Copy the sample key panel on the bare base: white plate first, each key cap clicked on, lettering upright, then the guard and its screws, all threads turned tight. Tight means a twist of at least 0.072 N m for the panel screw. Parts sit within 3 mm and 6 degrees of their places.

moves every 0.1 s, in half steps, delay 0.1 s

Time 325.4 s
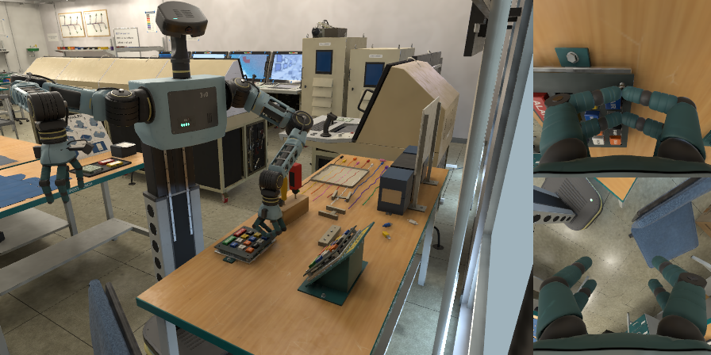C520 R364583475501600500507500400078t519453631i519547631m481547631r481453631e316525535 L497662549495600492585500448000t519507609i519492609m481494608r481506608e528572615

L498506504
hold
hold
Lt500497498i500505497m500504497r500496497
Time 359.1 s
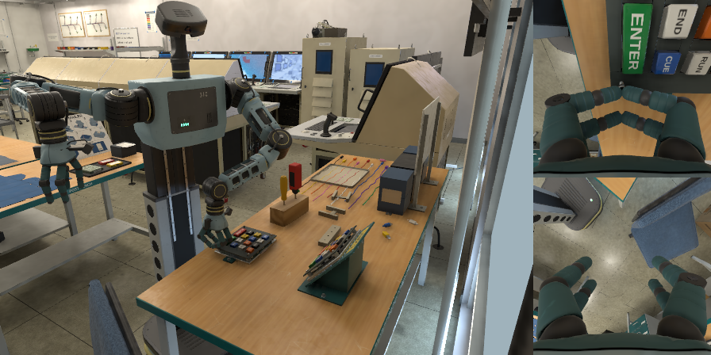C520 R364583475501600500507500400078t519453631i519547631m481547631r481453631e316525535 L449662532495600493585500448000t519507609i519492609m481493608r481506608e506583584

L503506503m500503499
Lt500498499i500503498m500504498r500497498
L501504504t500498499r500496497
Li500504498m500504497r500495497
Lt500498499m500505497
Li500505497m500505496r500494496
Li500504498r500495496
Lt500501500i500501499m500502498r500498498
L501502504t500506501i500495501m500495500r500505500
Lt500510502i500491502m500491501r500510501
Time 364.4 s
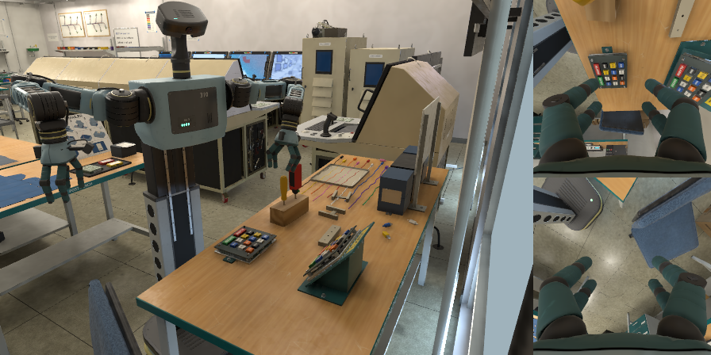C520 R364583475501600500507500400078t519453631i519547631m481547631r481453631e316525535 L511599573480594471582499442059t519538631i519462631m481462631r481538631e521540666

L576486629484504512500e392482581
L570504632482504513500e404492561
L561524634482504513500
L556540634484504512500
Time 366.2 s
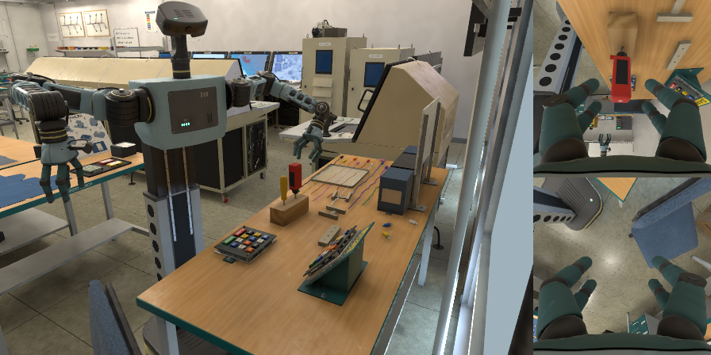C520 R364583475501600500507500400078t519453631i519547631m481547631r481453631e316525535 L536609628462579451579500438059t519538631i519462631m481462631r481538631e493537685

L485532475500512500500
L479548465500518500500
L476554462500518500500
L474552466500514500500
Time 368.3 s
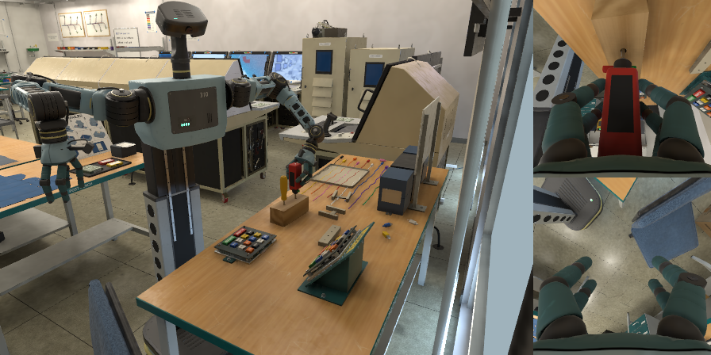C520 R364583475501600500507500400078t519453631i519547631m481547631r481453631e316525535 L525630615456579456571500429036t519525631i519473631m481474631r481526631e505540679

Lt500473489r500460480
Li500540479m500539481r500461480
Lt500474489m500538481
Li500539480r500462481
hold
L500494500
L500474500e484500512
L500448500e470496517
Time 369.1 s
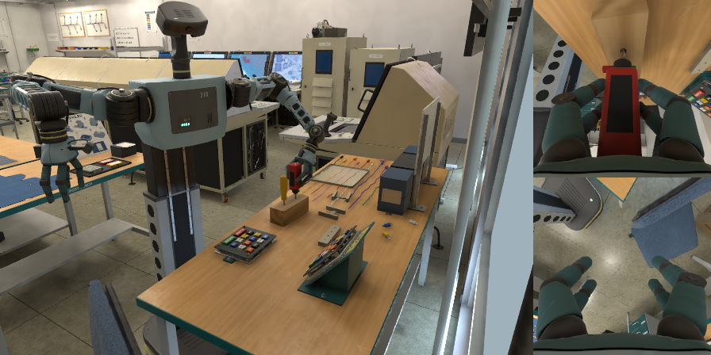C520 R364583475501600500507500400078t519453631i519547631m481547631r481453631e316525535 L525630615456579456571500429035t519525630i519474631m481474631r481526631e505540679

L499420501e458490522
L497404500e454488524
L497410500
L497426500
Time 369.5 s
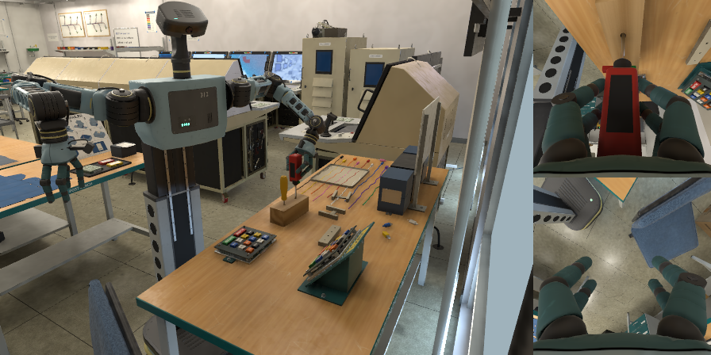C520 R364583475501600500507500400078t519453631i519547631m481547631r481453631e316525535 L525618615457579456571500429035t519525630i519473631m481474631r481525631e499538683

L500454500
L500478500
hold
Lt499475490i500540479r500461480
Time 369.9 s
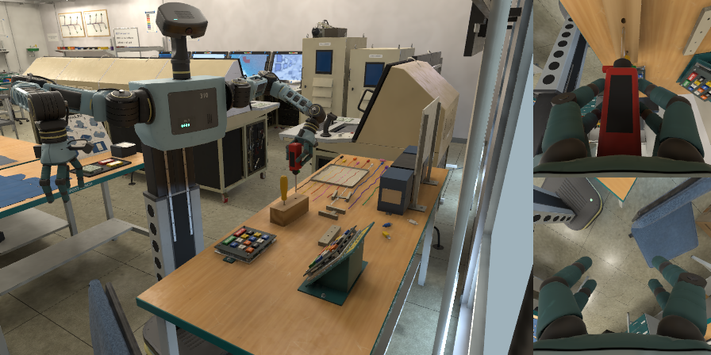C520 R364583475501600500507500400078t519453631i519547631m481547631r481453631e316526535 L525608615457579456571500429035t519525630i519473631m481474631r481525631e495537685

L500498500
L502498496500502500500
L509498475500508500500
L519498450500518500500
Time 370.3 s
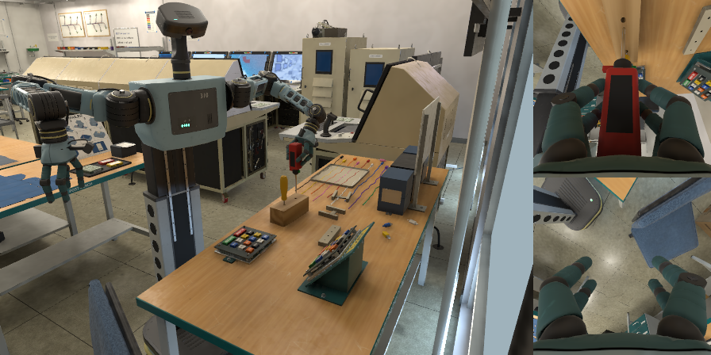C520 R364583475501600500507500400078t519453631i519547631m481547631r481453631e316526535 L526608615456579457570500429035t518525630i519474631m481474631r481525631e495537684

L532500413500532500500
L537502381501544501500
L527504358501556501500
L507506349500564500500e626526356
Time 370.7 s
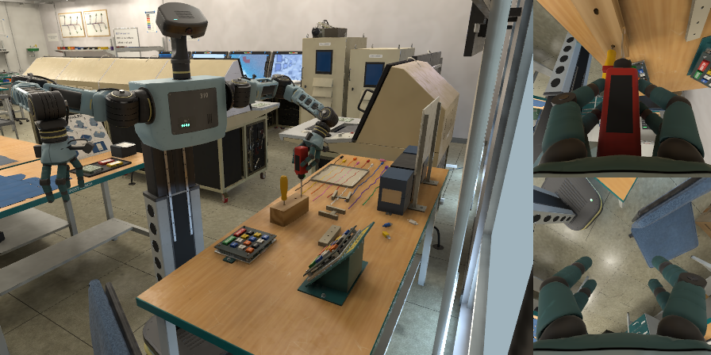C520 R364583475501600500507500400078t519453631i519547631m481547631r481453631e316526535 L532609595445578470549501413035t518525630i519474631m481474631r481525631e517542669

L475510352500568500500e604520344
L446516359500570500500
L417522375500570500500
L398526390499568499500
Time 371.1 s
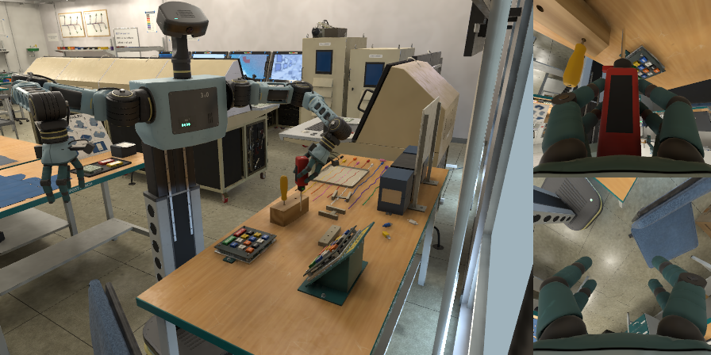C520 R364583475501600500507500400078t519453631i519547631m481547631r481453631e316525535 L524612570437577497507502400035t518525630i519474631m481474631r481525631e534546640

L385528408499564499500
L381528425500558500500
L399522447500544500500
L424514464499530501500e493510428
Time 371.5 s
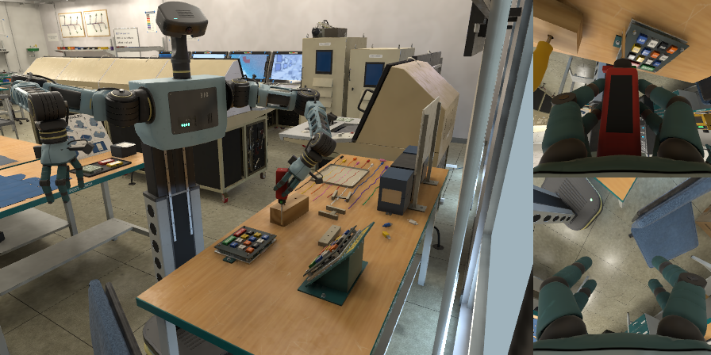C520 R364583475501600500507500400078t519453631i519547631m481547631r481453631e316525536 L506617556439577519473503404035t518525630i519474631m481474631r481525631e536550621

L458506484497516500500
L483502497
hold
L500498503
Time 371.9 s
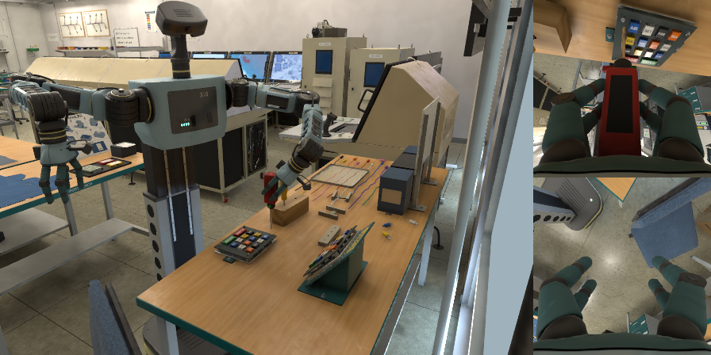C520 R364583475501600500507500400078t519453631i519547631m481547631r481453631e316525536 L499619553442577525463502407035t518525630i519474631m481474631r481525631e535551612

hold
hold
hold
hold
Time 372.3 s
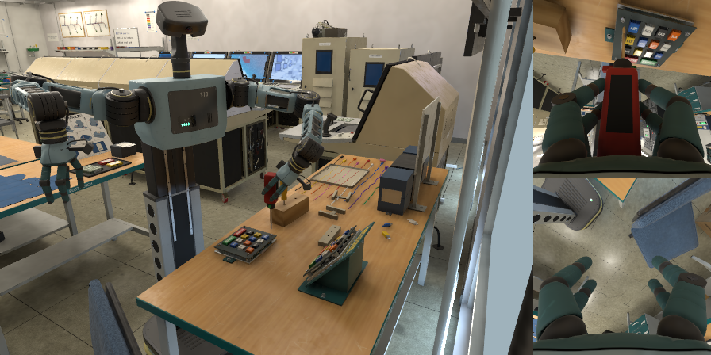C520 R364583475501600500507500400078t519453631i519547631m481547631r481453631e316525535 L499619553442577524464502407035t518525630i519474631m481474631r481525631e535551612

L498498504
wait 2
L500496503
Lt500475491i500541478m500539480
hold
L500504503
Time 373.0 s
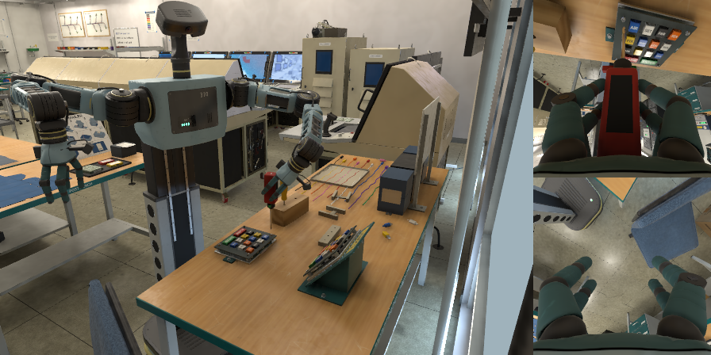C520 R364583475501600500507500400078t519453631i519547631m481547631r481453631e316525535 L499618553442577524464502407035t518525630i519474631m481474631r481525631e535551612

L501512504501502501500
L501520504
L503520503
L501518501
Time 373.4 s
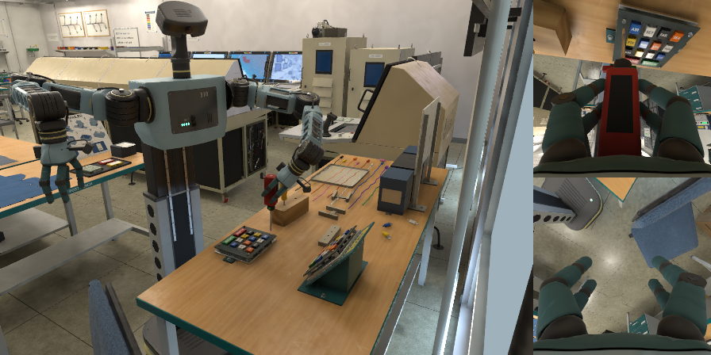C520 R364583475501600500507500400078t519453631i519547631m481547631r481453631e316525535 L499621553441577525463502407035t519525630i519474631m481474631r481525631e535552611

L500514503
L500512503
L500510503
L500512503
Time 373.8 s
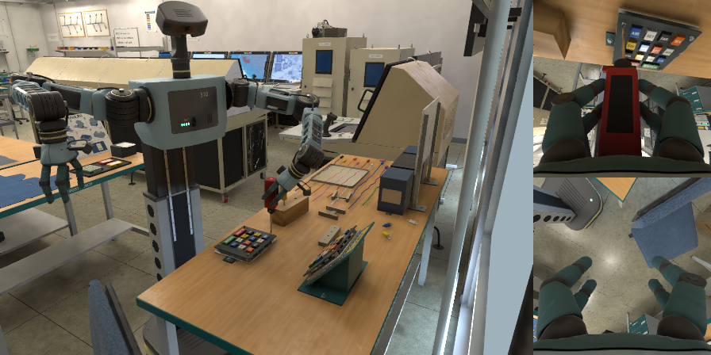C520 R364583475501600500507500400078t519453631i519547631m481547631r481453631e316525535 L499624553441577525463502407035t519525630i519474631m481474631r481525631e534553611

L500516503
L500518503
L500518503t500474489i500540480m500538481
L500518503
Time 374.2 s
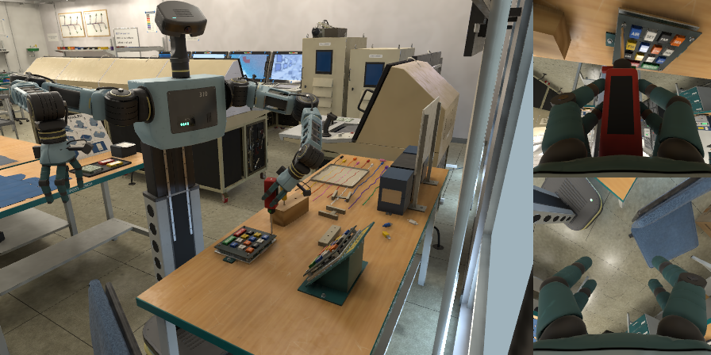C520 R363583475501600500507500400078t519453631i519547631m481547631r481453631e316525535 L499624553441577525463502407035t518525630i519474631m481474631r481526631e534554610

Lt500473489i500541479m500539480r500460479
Lt500472488i500542477m500541478r500459477
Lt500471487i500543476m500542477r500458476
L503518506
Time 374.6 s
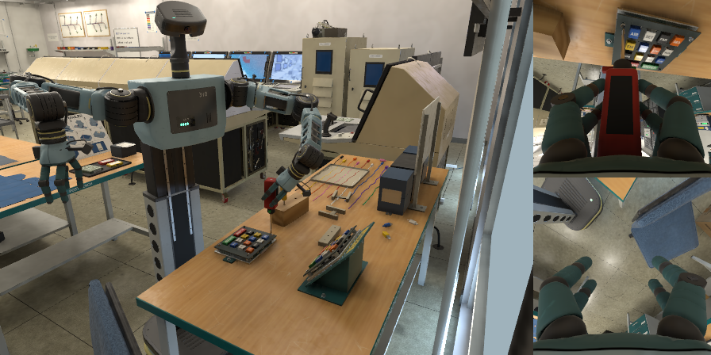C520 R363583475501600500507500400078t519453631i519547631m481547631r481453631e316525535 L499624553441577525463502407035t518525630i519474631m481474630r481525631e534554610

L501518504
hold
hold
L501518504
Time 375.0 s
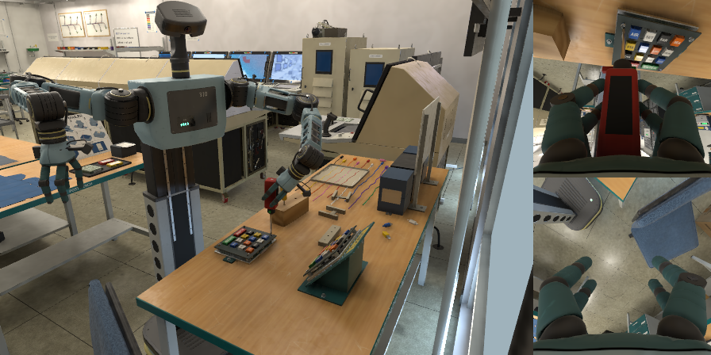C520 R363583475501600500507500400078t519453631i519547631m481547631r481453631e316525535 L499624553441577525463502407035t518524629i519473631m481474630r481525631e534554610

hold
hold
L500518506
hold
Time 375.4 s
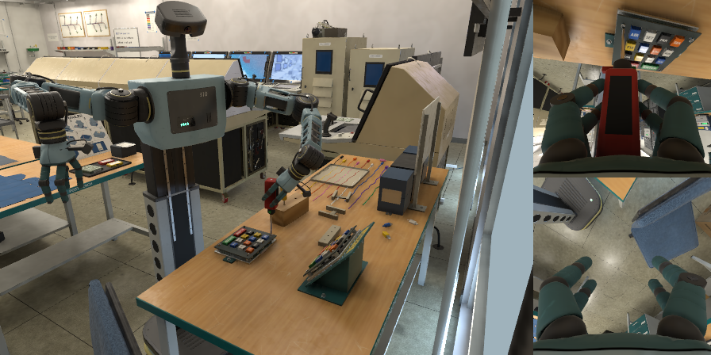C520 R363583475501600500507500400078t519453631i519547631m481547631r481453631e316525535 L499625553441577525463502407035t518524629i519473631m481474630r481525630e534554610

hold
hold
hold
L501518504
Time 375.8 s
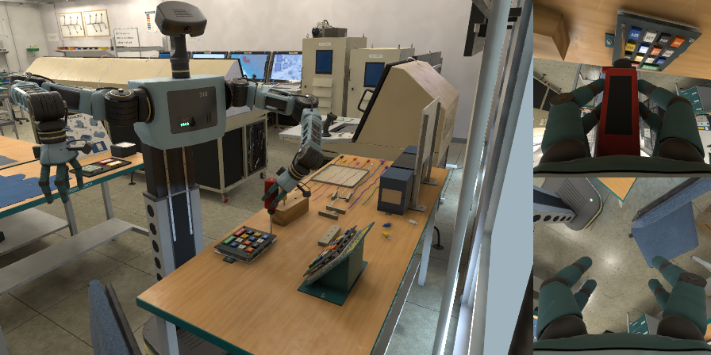C520 R363583475501600500507500400078t519453631i519547631m481547631r481453631e316525535 L499625553441577525463502407035t518524629i519473631m481474630r481525630e534554610

hold
hold
hold
hold
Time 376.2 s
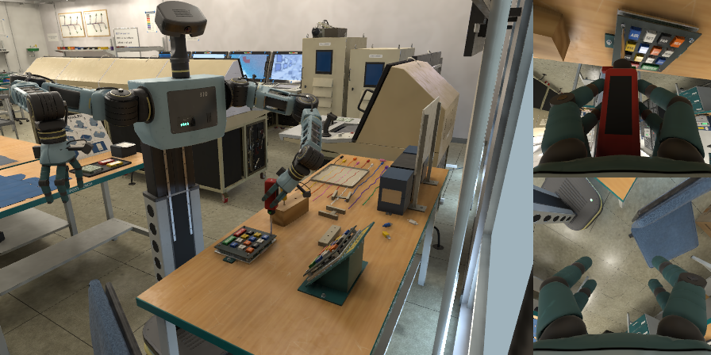C520 R363583475501600500507500400078t519453631i519547631m481547631r481453631e316525535 L499625553441577525463502407035t518524629i519473631m481474630r481525630e534554610

L500516506
hold
hold
hold
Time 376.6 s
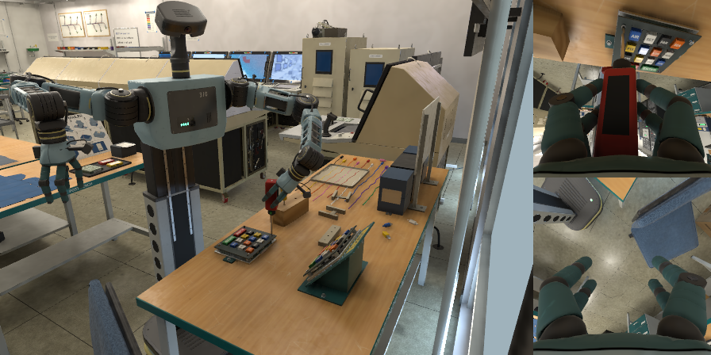C520 R363583475501600500507500400078t519453631i519547631m481547631r481453631e316525535 L499626553441577525464503407035t519522628i519471631m481474630r481523630e534554610

hold
hold
hold
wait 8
L498506504499500501500
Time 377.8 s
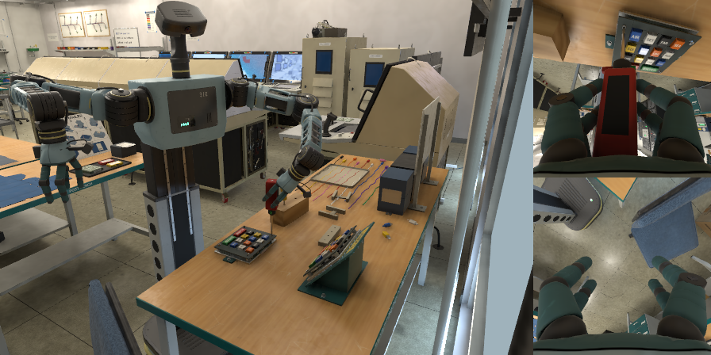C520 R363583475501600500507500400078t519453631i519547631m481547631r481453631e316525535 L499626553441577524464502407035t519522628i519471631m481474630r481523630e534554610

L498500504499498501500
L498494504500496500500
L498490504500496500500
L498486504499496501500
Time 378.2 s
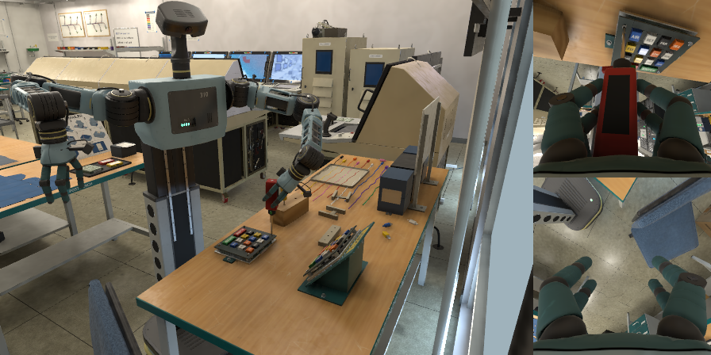C520 R364583475501600500507500400078t519453631i519547631m481547631r481453631e316525535 L499625553441577523467503406035t519523628i519472631m481474630r481523630e534554612

L498484504
hold
L500492500
hold
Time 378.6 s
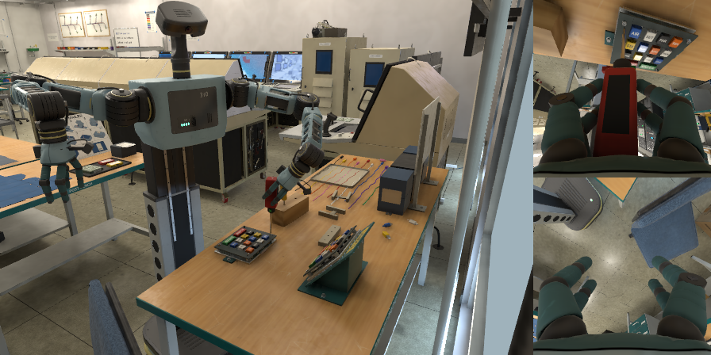C520 R364583475501600500507500400078t519453631i519547631m481547631r481453631e316525536 L499623554440577522468502405035t519523628i519472631m481474630r481523630e535553613

hold
L500498503
hold
hold
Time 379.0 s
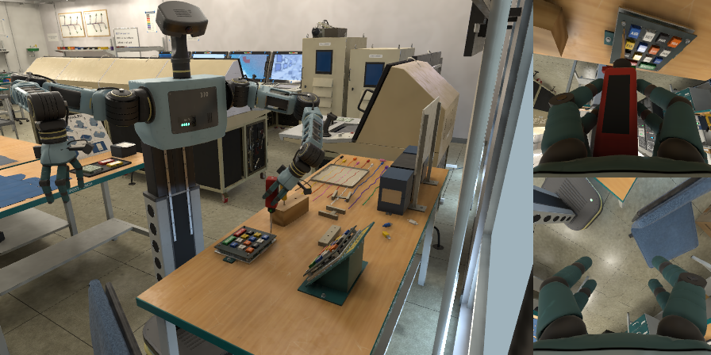C520 R364583475501600500507500400078t519453631i519547631m481547631r481453631e316525535 L499623553440577522468502405035t519523628i519472631m481474630r481523630e535553613

hold
hold
L496484493
L488472481
L472474455501502499500
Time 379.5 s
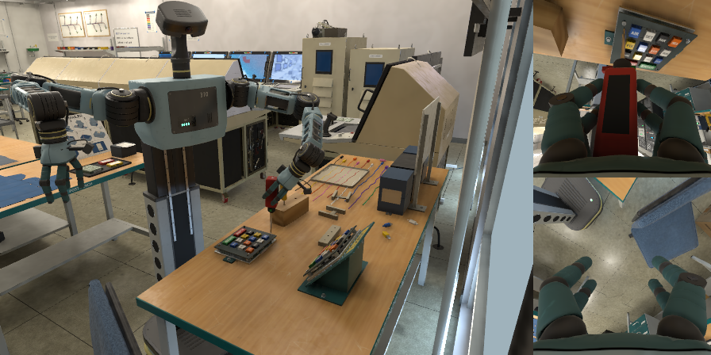C520 R364583475501600500507500400078t519453631i519547631m481547631r481453631e316525535 L499622553440577522468502405035t519523628i519472631m481474630r481523630e535553613

L455486430501504499500
L443494411500504500500
L437496403500504500500
L436496401499504499500e454506398
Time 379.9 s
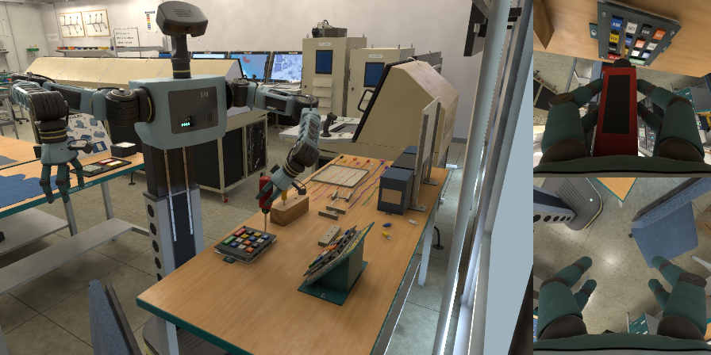C520 R364583475501600500507500400078t519453631i519547631m481547631r481453631e316525535 L492619542441577524466503406035t519523628i519472631m481474630r481523630e532553601

L439496407497504500500e449502400
L448496423497504500500e449506419
L461498440e456506437
L477498467
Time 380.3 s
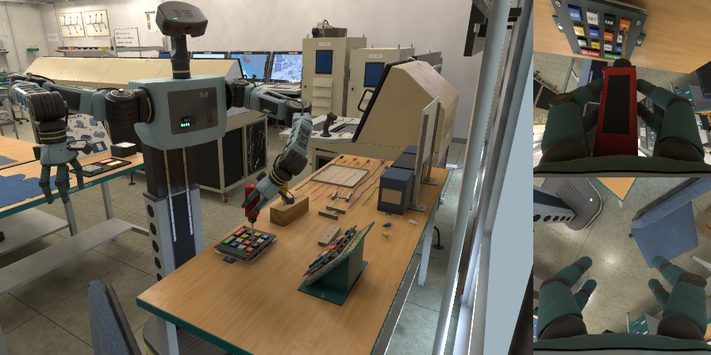C520 R364583475501600500507500400078t519453631i519547631m481547631r481453631e316525536 L481619523441577526463503407035t519523628i519472631m481474630r481523630e521555581

hold
hold
L500498503
hold
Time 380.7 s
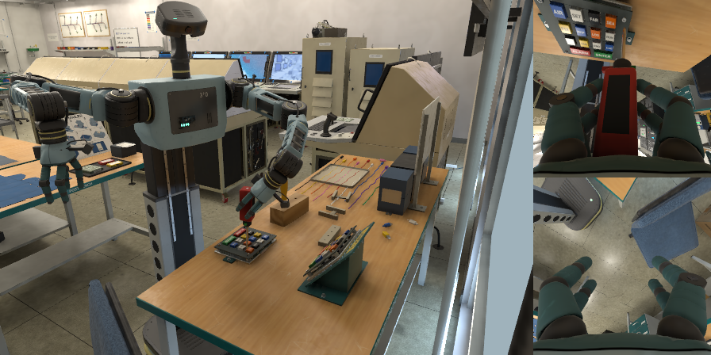C520 R364583475501600500507500400078t519453631i519547631m481547631r481453631e316525536 L479619520441577525463502407035t519523628i519472631m481474630r481523630e520555579

hold
L500506503
L501516504500500497500
L501520504
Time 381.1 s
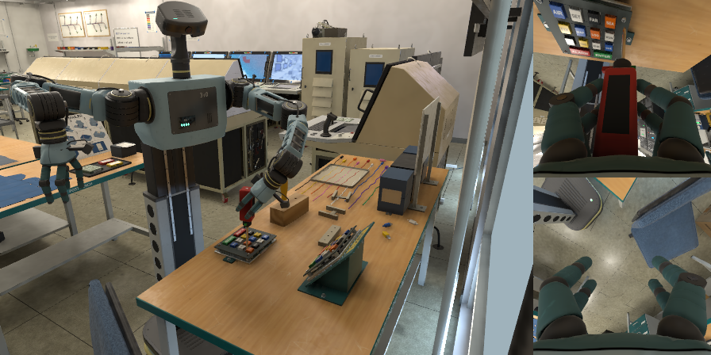C520 R364583475501600500507500400078t519453631i519547631m481547631r481453631e316525536 L479619520441577525463502407035t519523628i519472631m481474630r481523630e520555579

L501518504
L501514501
L501510501
L500510503
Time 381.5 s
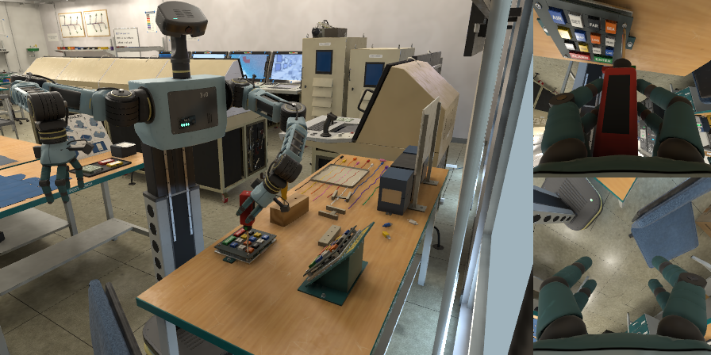C520 R364583475501600500507500400078t519453631i519547631m481547631r481453631e316525536 L479623520442578525463503407035t519523628i519472631m481474630r481523630e519557579

L500510503
L500510503
L500514503
L500516503
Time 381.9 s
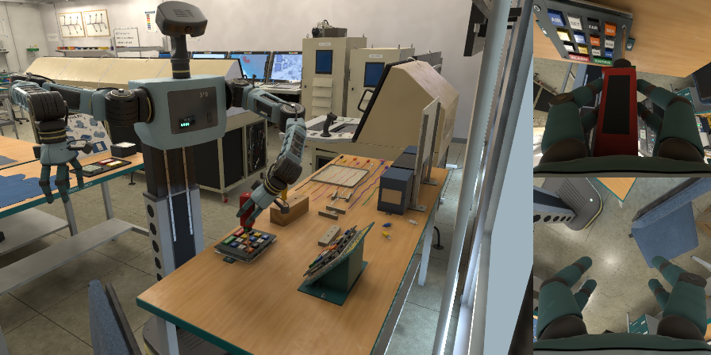C520 R363583475501600500507500400078t519453631i519547631m481547631r481453631e316525536 L479624520442578525463503407035t519523628i519472631m481474630r481523630e518558578

hold
hold
hold
L501516504
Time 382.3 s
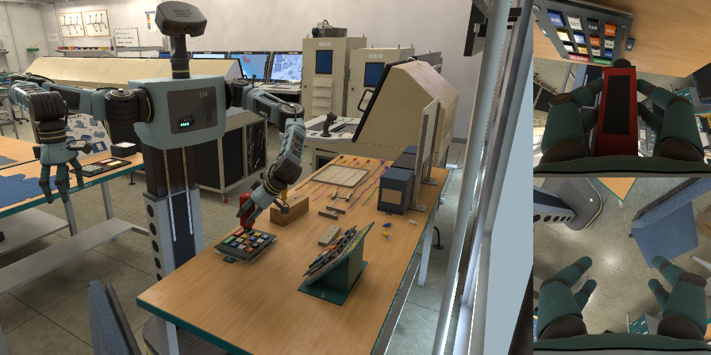C520 R363583475501600500507500400078t519453631i519547631m481547631r481453631e316525535 L479624520442578525463503407035t519523628i519472631m481474630r481523630e518558578

hold
hold
hold
L498516504
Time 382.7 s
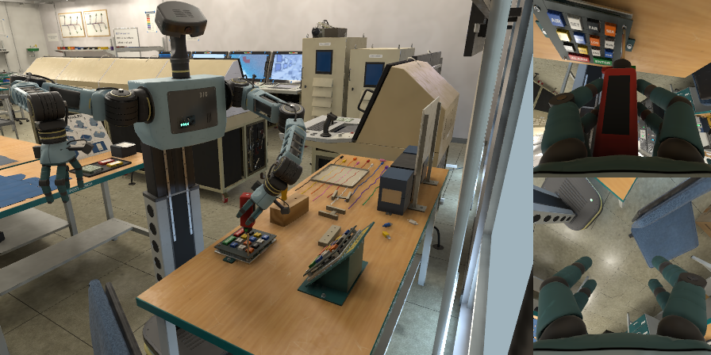C520 R363583475501600500507500400078t519453631i519547631m481547631r481453631e316525535 L479625520442578525463503407035t519523628i519472631m481474630r481523630e518558578

hold
hold
hold
L501516504
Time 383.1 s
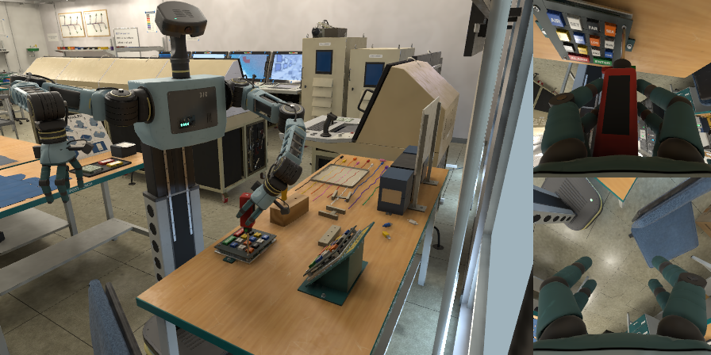C520 R363583475501600500507500400078t519453631i519547631m481547631r481453631e316525535 L479625520442578525463503407035t519523628i519472631m481474630r481523630e518558578

hold
hold
L498516504
hold
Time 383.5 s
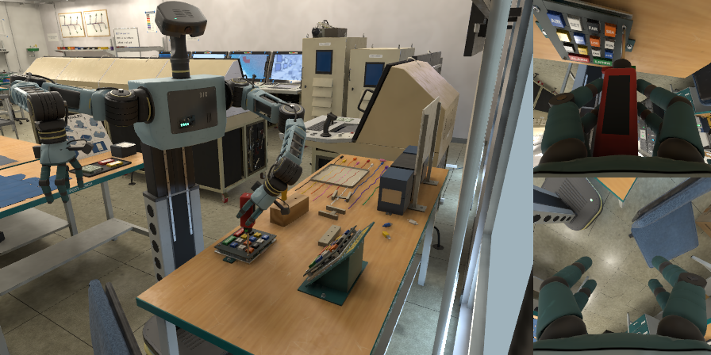C520 R363583475501600500507500400078t519453631i519547631m481547631r481453631e316525535 L479625520442578525463503407035t519523628i519472631m481474630r481523630e518558578

hold
hold
hold
hold
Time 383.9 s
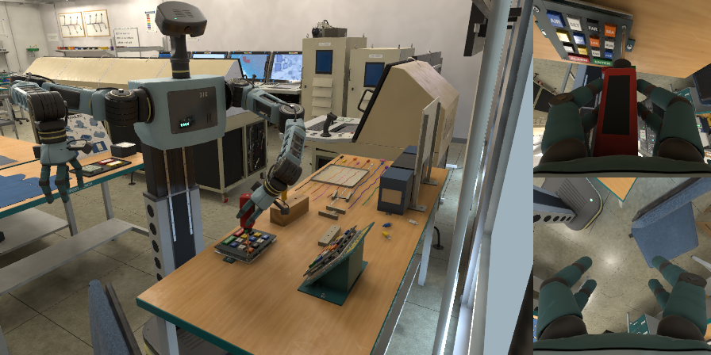C520 R363583475501600500507500400078t519453631i519547631m481547631r481453631e316525535 L479625520442578525463503407035t519523628i519472631m481474630r481523630e518558578

L501516504
hold
hold
L498514504
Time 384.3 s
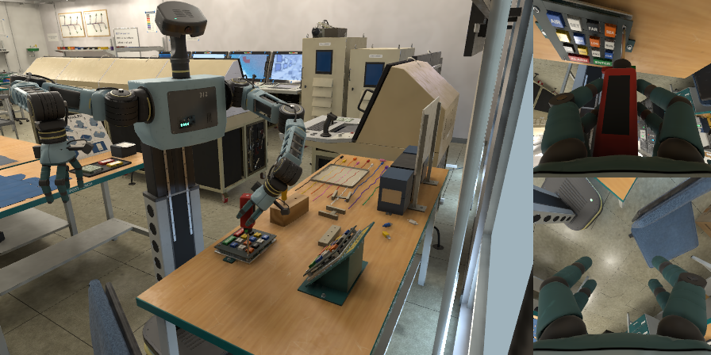C520 R363583475501600500507500400078t519453631i519547631m481547631r481453631e316525535 L479626520442578525463503407035t519523628i519472631m481474630r481523630e518558578

hold
hold
hold
hold
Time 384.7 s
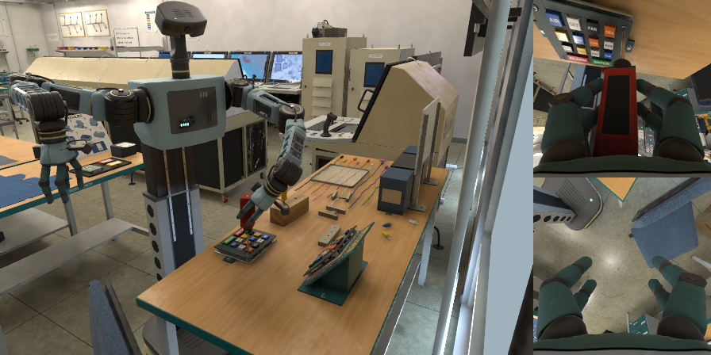C520 R363583475501600500507500400078t519453631i519547631m481547631r481453631e316525535 L479626520442578525465503406035t519522628i519471631m481474630r481523630e518558578

hold
hold
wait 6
L500506506499500499500
L500500506499498499500
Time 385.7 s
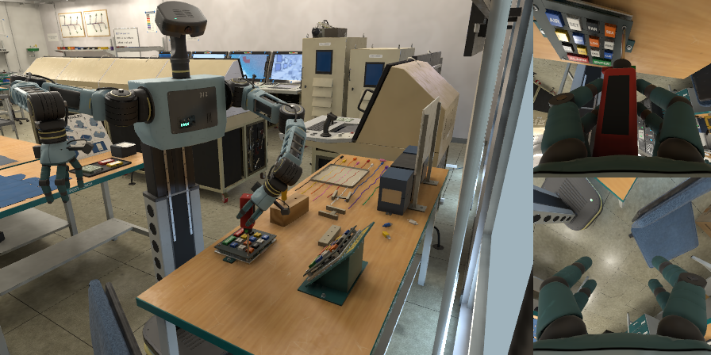C520 R363583475501600500507500400078t519453631i519547631m481547631r481453631e316525535 L479626520442578524465503406035t519522628i519471631m481474630r481523630e518558578

L500496506500496500500
L500492503499494501500
L500488503
L498486504
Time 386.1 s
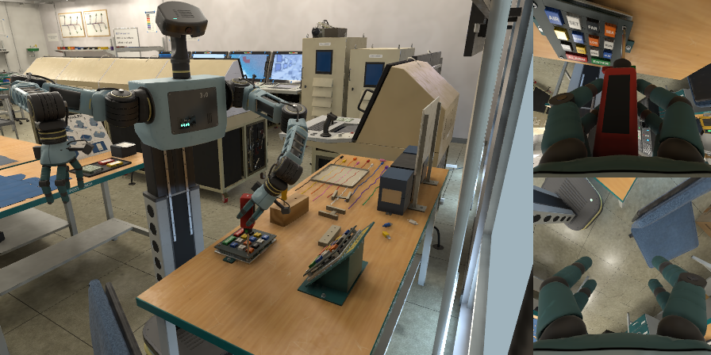C520 R364583475501600500507500400078t519453631i519547631m481547631r481453631e316525535 L479625520441578522468503405035t519523628i519472631m481474630r481523630e520558580

L500486503
L500490503
L500494503
hold
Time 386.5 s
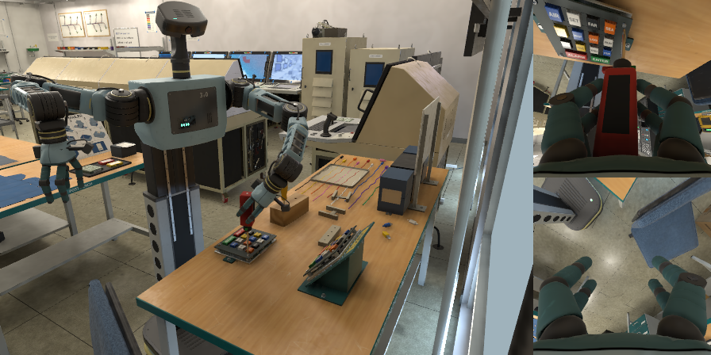C520 R364583475501600500507500400078t519453631i519547631m481547631r481453631e316525536 L479623520441578522468502405035t519523628i519472631m481474630r481523630e520557581

hold
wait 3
L501498504
hold
hold
